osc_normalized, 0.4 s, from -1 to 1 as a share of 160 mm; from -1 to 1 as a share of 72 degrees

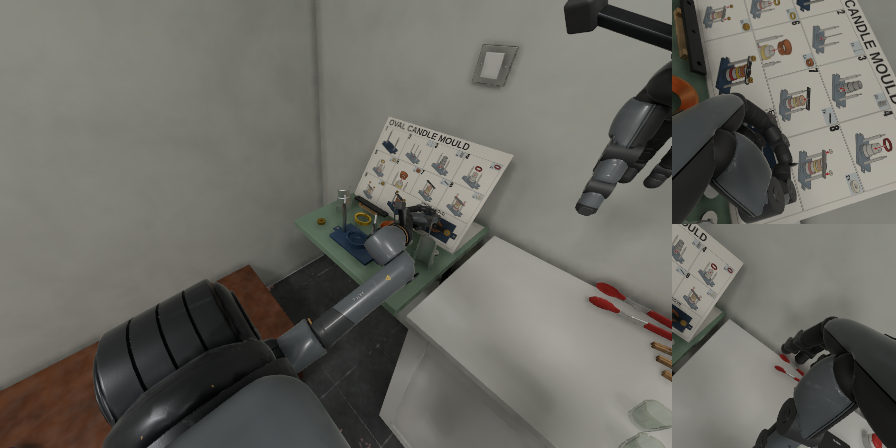R 501 69 394, 0 0 -100, 100 0 0, 96, tips 17 -13 122, 29 106 124, 6 107 125, -18 107 121. L 678 328 117, 89 -46 0, -43 -84 33, 0, tips 17 -39 107, 24 -51 109, 6 -44 66, -13 -41 59. Camera 105 66 542, 49 60 -63, 77 -64 0

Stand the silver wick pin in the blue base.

[0.000, 0.000, 0.000, 0.000, 0.000, 0.000, -1.00, 0.000, 0.000, 0.000, 0.000, 0.000, 0.000, 0.000, 0.000, 0.000, 0.000, 0.000, 0.000, -0.156, 0.132, 0.384, -0.013, 0.022, 0.069, 1.00, 0.000, 0.000, 0.000, 0.000, 0.000, 0.000, 0.000, 0.000, 0.000, 0.000, 0.000, 0.000]
